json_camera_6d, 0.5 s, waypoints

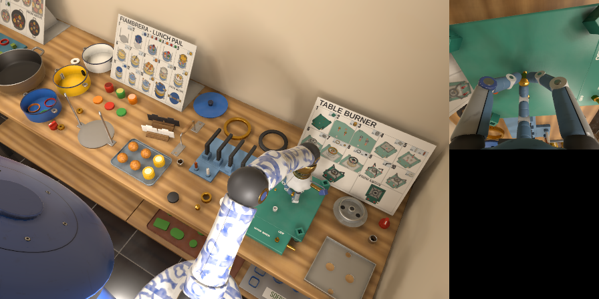R 250 161 1295, 0 58 81, -93 30 -22, 12, tips 0 -14 146, 12 6 146, -13 7 146. Base. Camera 2079, 1 -58 -81
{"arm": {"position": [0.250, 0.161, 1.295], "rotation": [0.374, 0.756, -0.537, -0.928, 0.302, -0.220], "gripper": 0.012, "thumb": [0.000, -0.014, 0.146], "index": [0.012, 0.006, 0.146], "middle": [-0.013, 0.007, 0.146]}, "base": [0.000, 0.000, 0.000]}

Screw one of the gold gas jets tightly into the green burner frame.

{"arm": {"position": [0.249, 0.170, 1.306], "rotation": [0.374, 0.755, -0.538, -0.928, 0.303, -0.219], "gripper": 0.000, "thumb": [0.000, -0.001, 0.139], "index": [-0.004, -0.002, 0.135], "middle": [0.004, -0.004, 0.136]}, "base": [0.000, 0.000, 0.000]}
